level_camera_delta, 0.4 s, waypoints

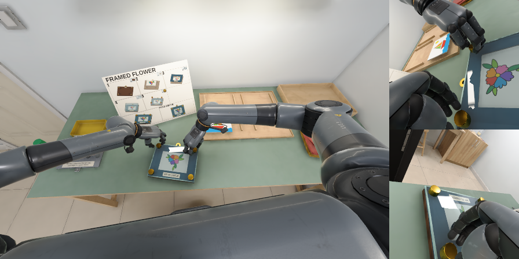R -1 661 313, -1 100 1, -74 0 -67, 30, tips 16 23 123, 26 70 124, 6 70 125, -13 40 66. L -188 657 341, 0 100 -2, -88 -1 -48, 30, tips 17 -24 124, 26 -70 125, 6 -70 124, -13 -40 66. Base. Head -9 57. Camera 1469, 0 84 54, 100 0 0

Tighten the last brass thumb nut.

R498500500499420500501t500500500i500500500m500500500r500500500 L502502498501426501499t500500500i500500500m500500500r500500500 B500500500
